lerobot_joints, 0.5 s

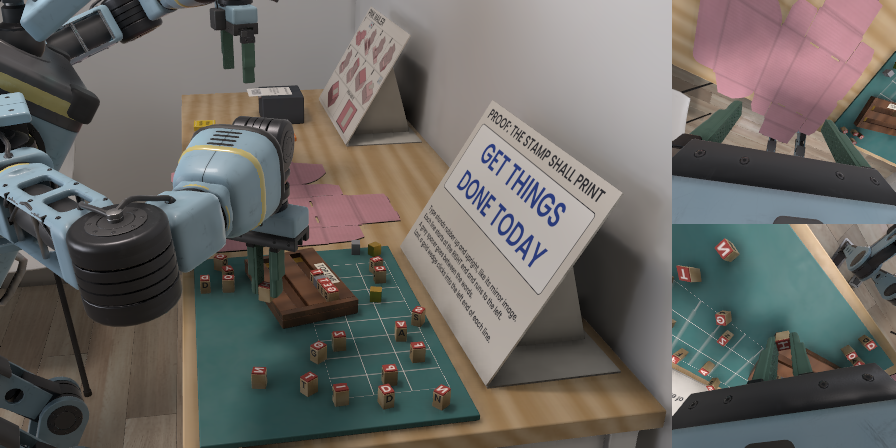R joints 125 78 -87 129 -86 94 7, 392 -354 85, 0 1 -100, -68 73 0, 17. L joints 136 26 -72 87 102 -115 65, 520 137 273, 0 0 -100, 0 -100 0, 110. Torso joints 331. Base. Camera 74 -1271 620, 38 83 -41, 91 -42 1
{"right_j1.pos": 125.2, "right_j2.pos": 78.4, "right_j3.pos": -87.2, "right_j4.pos": 128.7, "right_j5.pos": -85.9, "right_j6.pos": 93.7, "right_j7.pos": 7.4, "right_grip.pos": 16, "left_j1.pos": 136.2, "left_j2.pos": 26.5, "left_j3.pos": -71.8, "left_j4.pos": 86.8, "left_j5.pos": 102.2, "left_j6.pos": -114.6, "left_j7.pos": 65.0, "left_grip.pos": 100, "t1.pos": 330.6, "forward.pos": 0.0, "left.pos": 0.0, "turn_left.pos": 0.0}

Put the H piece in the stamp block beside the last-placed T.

{"right_j1.pos": 125.9, "right_j2.pos": 55.9, "right_j3.pos": -89.5, "right_j4.pos": 111.8, "right_j5.pos": -86.4, "right_j6.pos": 91.9, "right_j7.pos": -27.0, "right_grip.pos": 13, "left_j1.pos": 136.4, "left_j2.pos": 26.4, "left_j3.pos": -71.7, "left_j4.pos": 86.7, "left_j5.pos": 102.4, "left_j6.pos": -114.8, "left_j7.pos": 65.1, "left_grip.pos": 100, "t1.pos": 329.3, "forward.pos": 0.0, "left.pos": 0.0, "turn_left.pos": 0.0}
